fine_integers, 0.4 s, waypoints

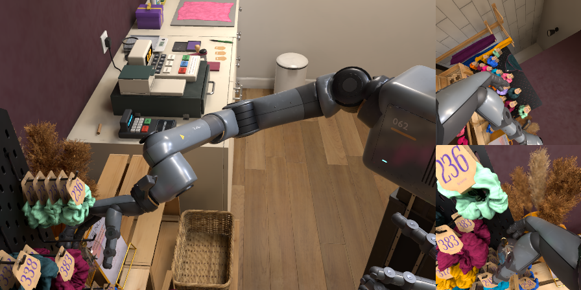R 776 -319 273, 77 33 -55, 38 -93 -3, 90, tips 17 -6 124, 28 100 125, 6 100 125, -17 100 121. L 489 106 444, 26 -95 17, -96 -26 4, 96, tips 17 13 122, 29 -106 124, 6 -107 125, -18 -107 121. Camera 918 231 924, -52 -60 -61, -75 66 -1
77567,-31914,27318,-25509,-4778,-13733,8952,1676,-632,12379,2843,9968,12460,560,9974,12488,-1731,9956,12138,48917,10588,44367,12701,-9250,14694,9600,1683,1261,12197,2906,-10594,12350,560,-10686,12460,-1799,-10704,12098

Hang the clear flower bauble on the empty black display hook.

72203,-33239,30524,-25510,-4770,-13742,9600,1685,-1266,12191,2861,10655,12341,560,10681,12480,-1845,10707,12141,48868,10579,44390,12700,-9253,14696,9600,1683,1261,12197,2905,-10594,12350,560,-10686,12460,-1800,-10704,12098
